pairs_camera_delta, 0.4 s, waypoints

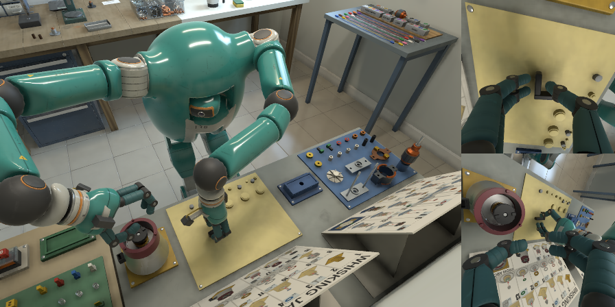R -185 139 577, 51 31 81, 51 -86 1, 30, tips 0 -24 130, 12 23 131, -12 23 130. L -47 205 737, -1 69 73, -57 -60 56, 23, tips 0 20 145, 12 -20 147, -12 -20 147. Base. Camera 709, 1 -69 -72

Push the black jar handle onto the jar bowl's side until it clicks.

R: position x=+0 y=+0 z=+0 grip=+1 thumb thumb_x=+0 thumb_y=+0 thumb_z=+0 index index_x=+0 index_y=+0 index_z=+0 middle middle_x=+0 middle_y=+0 middle_z=+0 | L: position x=+0 y=+10 z=+10 rotation rx=-0.1 ry=-0.1 rz=-0.1 grip=+1 thumb thumb_x=+0 thumb_y=+0 thumb_z=+0 index index_x=+0 index_y=+0 index_z=+0 middle middle_x=+0 middle_y=+0 middle_z=+0
